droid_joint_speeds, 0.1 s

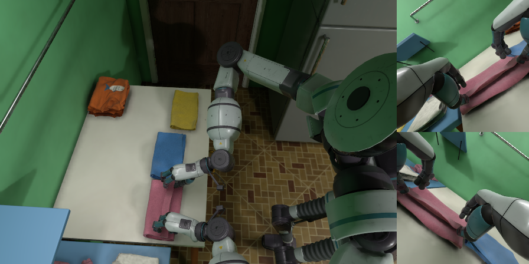R joints 108 46 -116 130 -8 -77 104, 650 -76 830, 48 4 -88, 87 14 48, 26, tips 21 35 153, 30 81 155, 6 81 155. L joints 88 54 -93 131 -8 -70 88, 648 110 834, 47 -5 -88, -87 14 -47, 25, tips 21 -35 154, 29 -79 155, 6 -81 155. Torso joints 417. Base. Camera 519 466 1963, 3 -59 -81, -100 -7 1

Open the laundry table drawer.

[0.14, 0.02, 0.07, 0.01, 0.44, 0.13, -0.11, 0.79, 0.000, 0.000, 0.000, 0.000, 0.000, 0.000, 0.000, 0.000, 0.000, 0.25, 0.00, -0.07, 0.02, 0.43, 0.00, -0.05, 0.78, -0.001, -0.010, -0.003, 0.000, 0.000, 0.000, 0.000, 0.000, 0.000, 0.005, 0.000, 0.000, 0.00]
